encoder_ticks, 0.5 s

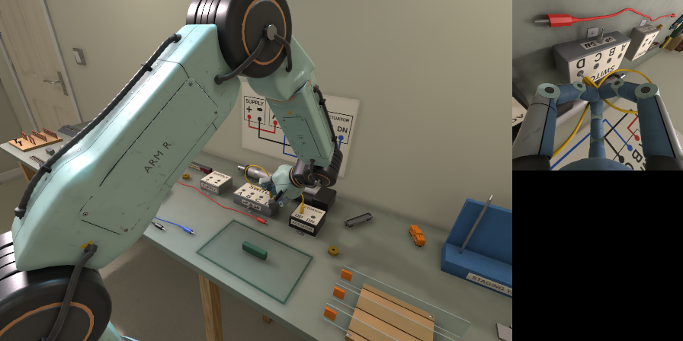R joints 16 36 103 71 53 -133, 548 25 944, 32 66 -67, 32 59 74, 1, tips 0 -6 130, 8 4 133, -9 4 133. Torso joints 284. Base. Camera -55 -287 1391, 74 45 -49, 53 -85 2
2232,2457,3215,2853,2648,533,1,0,-6,130,8,4,133,-9,4,133,284,0,0,2048

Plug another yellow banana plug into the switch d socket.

2228,2468,3205,2857,2643,531,1,0,3,123,-11,-6,116,9,-5,117,284,0,0,2048
